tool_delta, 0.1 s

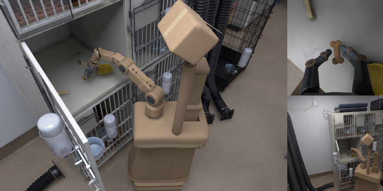R -379 968 1083, -50 86 3, -4 -6 100, 22, tips 0 -15 122, 10 18 123, -10 24 123. Camera 1973, 0 73 69, 100 0 0

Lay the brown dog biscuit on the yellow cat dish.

R476537491490499515485t500513494i500488496m500491497
